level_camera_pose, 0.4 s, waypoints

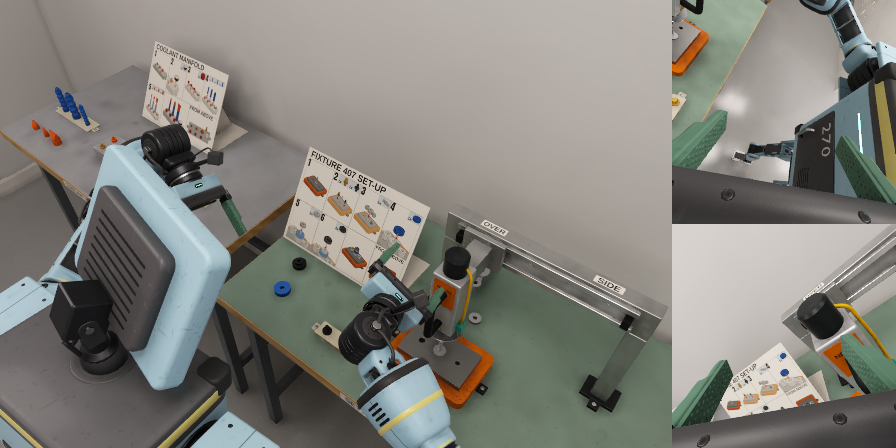R 129 820 679, 51 20 84, 69 50 -53, 110. L -249 764 723, 47 63 -62, -53 -36 -77, 110. Base. Camera 1248, -2 71 70, 100 3 0
R532705420551520584569550447110 L438691431547563438447464423110 B500500500

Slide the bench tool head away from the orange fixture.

R528725413558551563564519426110
